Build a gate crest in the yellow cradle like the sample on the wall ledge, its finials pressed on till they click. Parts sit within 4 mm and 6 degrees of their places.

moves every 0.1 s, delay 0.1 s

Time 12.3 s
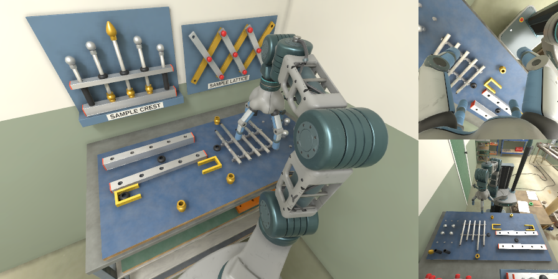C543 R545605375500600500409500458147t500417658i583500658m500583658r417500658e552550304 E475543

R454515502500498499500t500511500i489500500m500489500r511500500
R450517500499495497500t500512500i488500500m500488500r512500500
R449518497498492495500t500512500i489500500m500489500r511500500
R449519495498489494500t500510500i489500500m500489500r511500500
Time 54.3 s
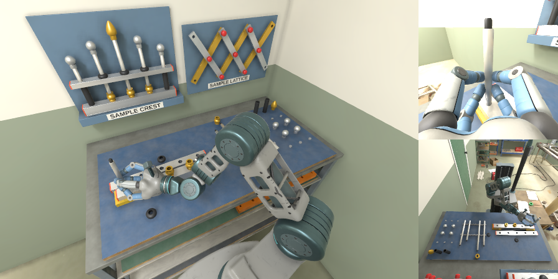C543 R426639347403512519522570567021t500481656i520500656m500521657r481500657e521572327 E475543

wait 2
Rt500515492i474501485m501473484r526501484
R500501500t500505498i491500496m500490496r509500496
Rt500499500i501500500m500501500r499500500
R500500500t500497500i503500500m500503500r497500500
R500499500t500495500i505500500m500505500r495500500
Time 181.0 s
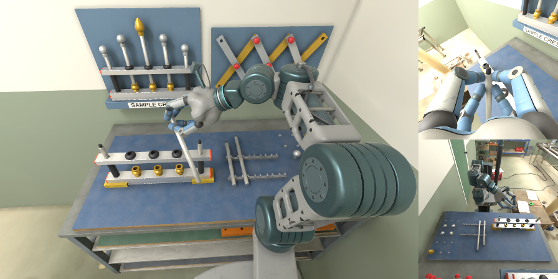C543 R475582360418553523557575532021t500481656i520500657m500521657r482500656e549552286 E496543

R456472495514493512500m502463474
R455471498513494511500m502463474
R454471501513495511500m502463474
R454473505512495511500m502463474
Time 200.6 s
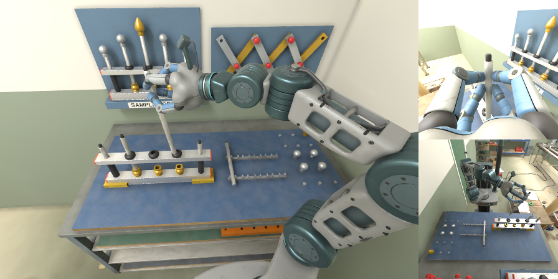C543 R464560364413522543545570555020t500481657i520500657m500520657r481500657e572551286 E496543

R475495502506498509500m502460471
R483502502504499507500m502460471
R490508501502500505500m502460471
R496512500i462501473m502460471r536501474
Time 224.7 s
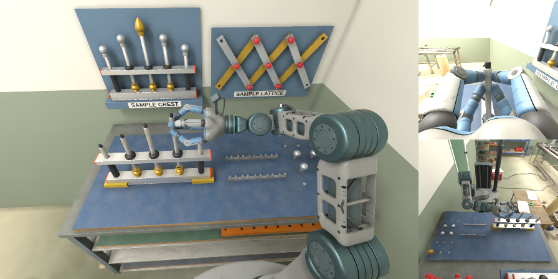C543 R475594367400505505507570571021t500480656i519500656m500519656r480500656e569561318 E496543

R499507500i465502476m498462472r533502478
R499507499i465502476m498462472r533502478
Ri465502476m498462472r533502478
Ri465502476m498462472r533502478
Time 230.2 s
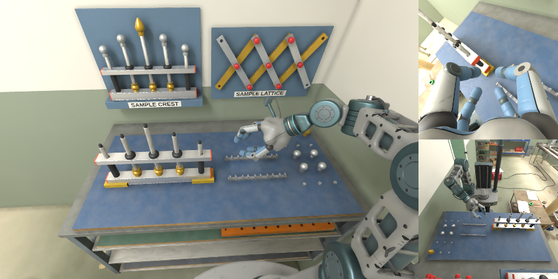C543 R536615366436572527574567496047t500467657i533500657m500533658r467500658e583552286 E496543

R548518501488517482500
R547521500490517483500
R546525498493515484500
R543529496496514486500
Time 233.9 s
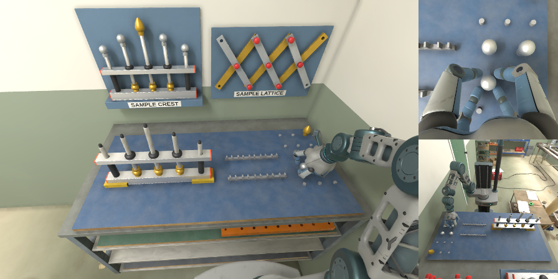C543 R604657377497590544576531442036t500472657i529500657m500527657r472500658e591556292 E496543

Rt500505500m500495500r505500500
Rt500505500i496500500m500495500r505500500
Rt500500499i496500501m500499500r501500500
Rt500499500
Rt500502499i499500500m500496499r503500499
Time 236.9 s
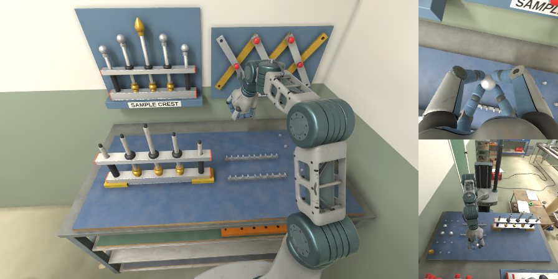C543 R532621425489590541585530457026t500478657i523500657m500523658r478500658e559561327 E496543

R447481506500496500500i485501493m501479490r519501491
R447481502500495500500i485501493m501479490r519501491
R447481498501495500500
R447482495501495500500i485501493m501480490r519501491
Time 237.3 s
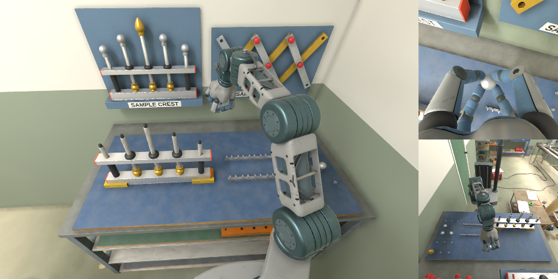C543 R507612426486590540588530463026t500478657i523500657m500523658r478500657e543563334 E496543

R447482491500495500500e469505505
R448483488500496500500i485501493m501480490r519501491e468505503
R449483484500496500500i485501493m501479489r519501490
R449484480501495500500i485501493m501479489r519501490
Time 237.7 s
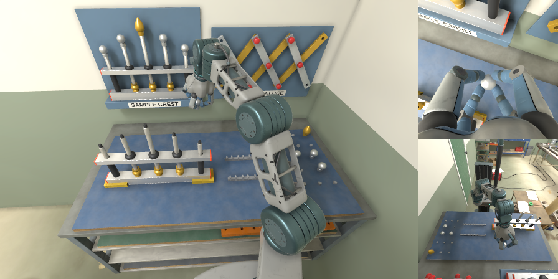C543 R487606422483590539590530468026t500478657i523500657m500523658r478500658e533564336 E496543

R450485477501495500500i485501493m501480489r519501490
R452485475500495500500i485501493m501480490r519501491
R453486472500496500500i485501493m502480490r519501491
R454488470500496500500i485501493m502480490r519501491
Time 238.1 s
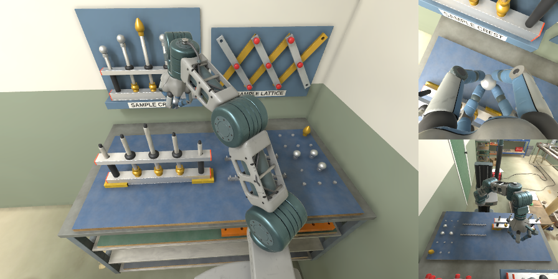C543 R466599413480590538592531475026t500478657i523500657m500523658r478500657e519563333 E496543

R456488466501496500500i485501493m502480490r519501491
R457489465501496500500i485501493m502480490r519501490
R458491463500496499500i485501493m502480490r519501490
R459492462500497499500i486501494m502480490r519501491
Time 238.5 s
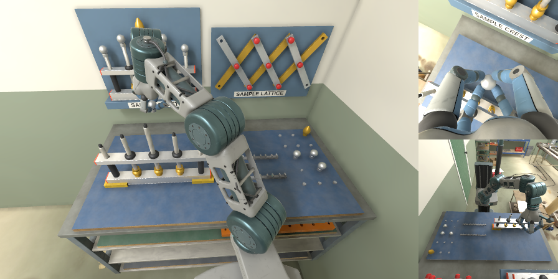C543 R447594398477590538593532481026t500478657i523500657m500523658r478500657e505561325 E496543

R460494460500497499500i486501494m502480490r519501491
R462495458500497500500i486501494m502480490r519501491
R464498457501497500500i486501494m502480490r519501491
R465500457501498500500i486502494m502480490r519501491
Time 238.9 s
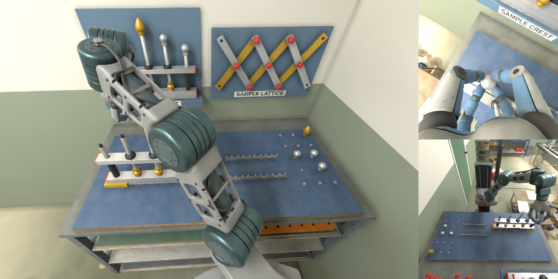C543 R430592381476590536594531485026t500478657i523500657m500523658r478500657e491559313 E496543

R467503457500498499500i486502494m502480490r519502491
R469507459i486502494m502479490r519502491
R477512466i486502494m502479490r519502491
R485515476i486502494m502479490r519502491
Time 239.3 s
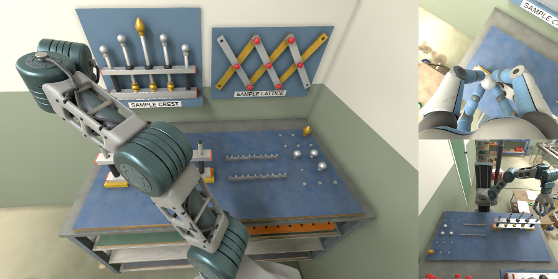C543 R416594362476590536594530488026t500478657i523500657m500523658r478500658e481558300 E496543

R493515488i486502494m502479490r519502491
R496514493i486502494m502479490r519502491
R499508497i486502493m502479489r519502490
Ri486502493m502479489r519502490
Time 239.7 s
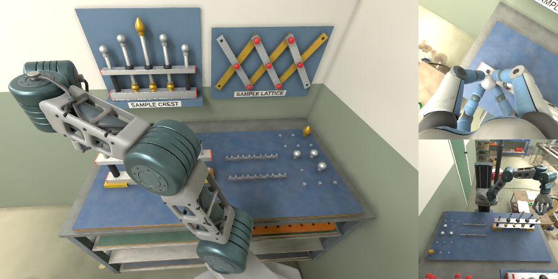C543 R413600358476590536594530487026t500478657i523500657m500523658r478500658e485557300 E496543

Ri486502493m503479489r519502490
Ri486502494m503479490r519502491
R500500500i486502494m503479490r519502491
Ri486502494m503479490r519502491
R498501503i486502494m503479489r519502491
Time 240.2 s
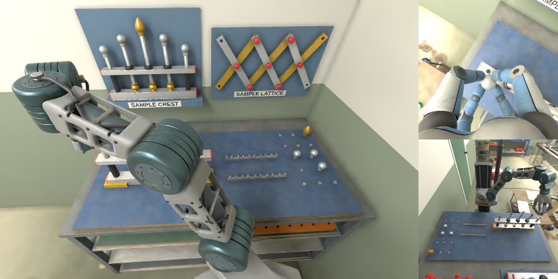C543 R413600358476590536594531488026t500478657i523500657m500523658r478500658e486557301 E496543

R495502508i486502494m503479489r519502491
R492503511i486502494m503479489r519502491
R492503511i486502494m503479489r519502491
R494504508i486502494m503479489r519502491
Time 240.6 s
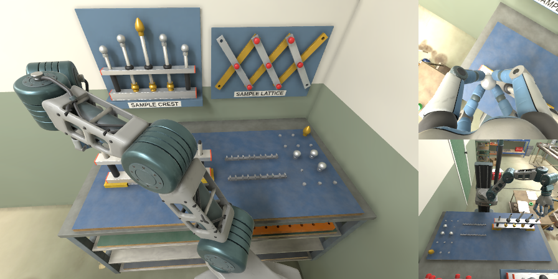C543 R411601362476590536594530487026t500478657i523500657m500523658r478500658e482559303 E496543

R497504504i486502494m503479489r519502491
R500505501500500501500i486502494m503479489r519502491
R500506499i486502494m503479489r519502491
R501506500i486502494m503479489r519502491
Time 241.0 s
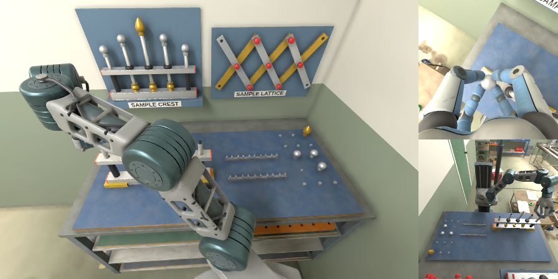C543 R410603363475590536594531487026t500478657i523500657m500523658r478500658e482560304 E496543

R500507500i486502494m503479489r519502491
R500505500i486502494m503479489r519502491
Ri486502494m503479489r518502491
R500500499i486502494m503479489r518502491
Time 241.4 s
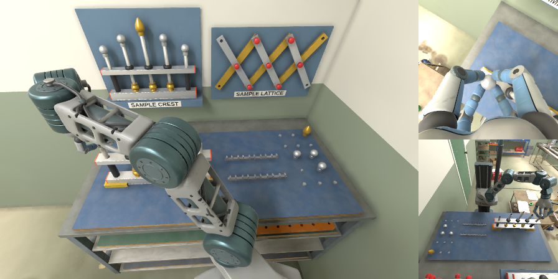C543 R410606363475590536594531487026t500478657i523500657m500523658r478500658e484560305 E496543

Ri486502494m503479489r518502491
R500500500i486502494m503479489r518502491
R500502500t501520489i475502487m503468481r529502483
R500505500t501528483i463502476m503458469r540502472
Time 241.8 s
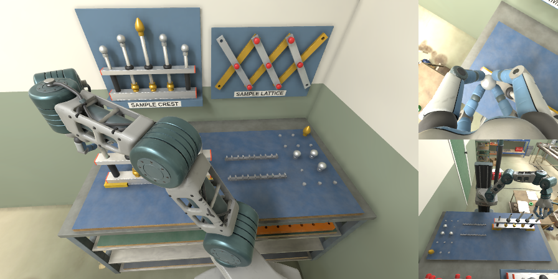C543 R410606363475590536594531487026t500478657i523500657m500523658r478500657e485560306 E496543

R501507500t501529482i463502475m503457468r541502471
R501510501t501528482i463502475m503457467r541502470
R500513501t501528482i463502475m503457468r540502471
R499514501t501528482i463502475m503458468r540502471
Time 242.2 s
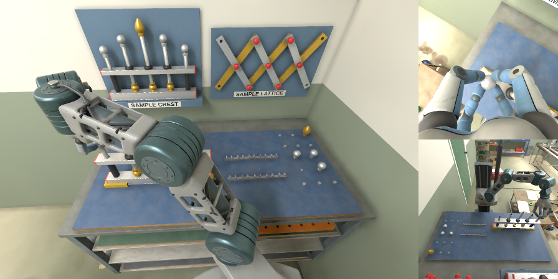C543 R410607363474589537594532488024t500479656i522500657m500522657r479500657e486559306 E496543

R499511501t500528484i461500473m500459471
R499504501
R499501502
R499500501
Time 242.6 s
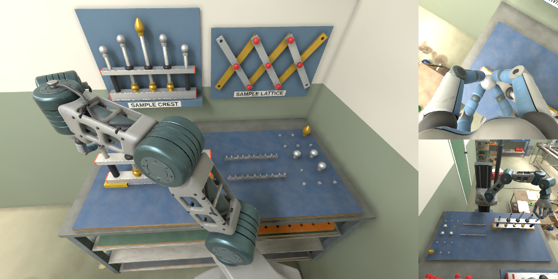C543 R410606363475590536594531488025t500479656i522500657m500522657r479500657e486559306 E496543

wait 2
R500501501t500522488i470500481m500467480r532500480
Rt500508497i489500495m500488495r512500495
R501494499t500499500i501500500m500501500r499500500
R501486498t500497500i503500500m500503500r497500500
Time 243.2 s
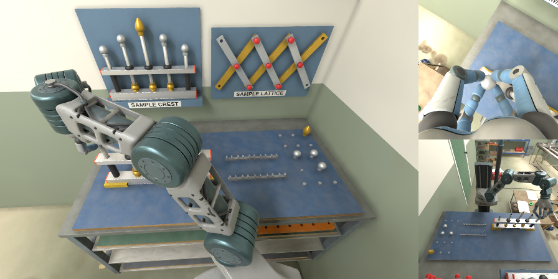C543 R410606363475590536594531488025t500478657i523500657m500522657r478500657e485560306 E496543

R502478497t500495500i505500500m500505500r495500500
R504476495t500491500i509500500m500509499r490500499
R507479494i507500501m500508500r492500500
R511483493i505500500m500505500
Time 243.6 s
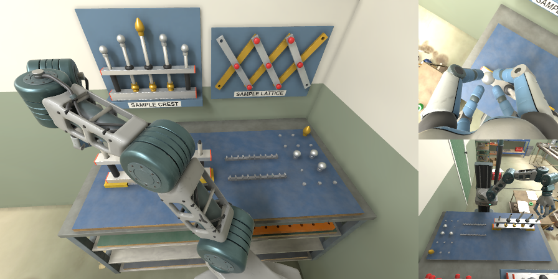C543 R411599362475590536594531488036t500473657i527500657m500527658r473500657e481559302 E496543

R521484492
R532484490500501499500i501500500
R543484489500503499500
R549487487499505498500
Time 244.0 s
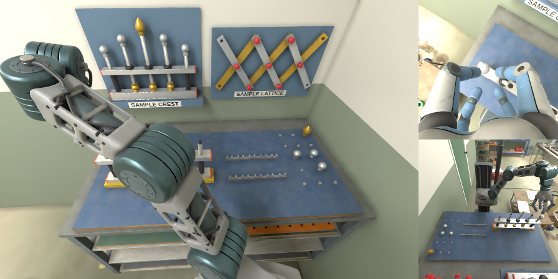C543 R419591358475590536594531487046t500467657i532500657m500532657r468500657e483556296 E496543

R554491488499506497500
R555495490498506497500
R557499493498507497500
R558503495498509497500
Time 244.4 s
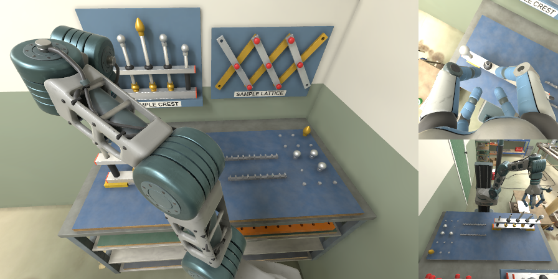C543 R441586354479591537594529480046t500467657i533500657m500532657r468500657e495552288 E496543

R558506496499509497500e530498480
R557508498499509497500e530500480
R557510500499510497500
R556511501499511497500
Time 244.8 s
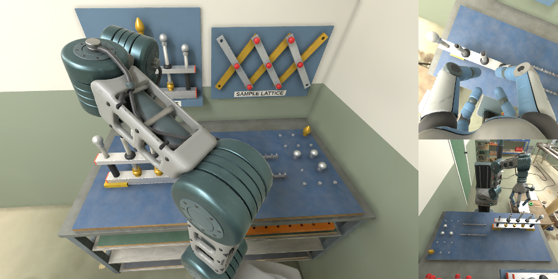C543 R465587352486592537591526469046t500467657i533500657m500532657r468500657e508551281 E496543

R556512502499511498500
R556513503499512498500
R556515504499512498500
R554516504499512498500
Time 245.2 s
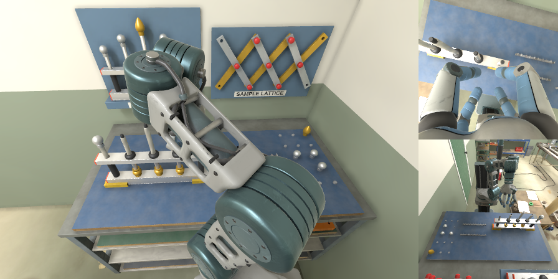C543 R489591352495592538586524454046t500467657i533500657m500532657r468500657e521553276 E496543

R553516505500512498500
R553516506500513498500
R553517506500514499500
R553518506501514499500
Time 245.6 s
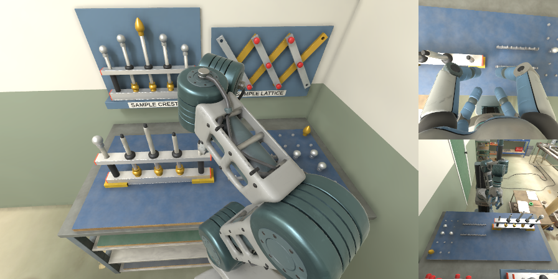C543 R512598354503593538577522439046t500467657i533500657m500532657r468500657e531556272 E496543

R553519507501513499500
R552519508501513500500
R552519508501514500500
R553519508502514500500
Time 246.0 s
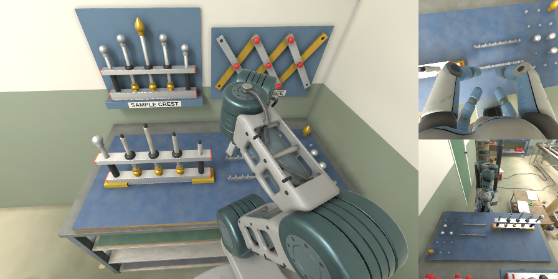C543 R534606357511592537563522426046t500467657i533500657m500532657r468500657e541560269 E496543

R552520508502514500500
R552520508502513500500
R551521509502513500500
R551521509502513500500
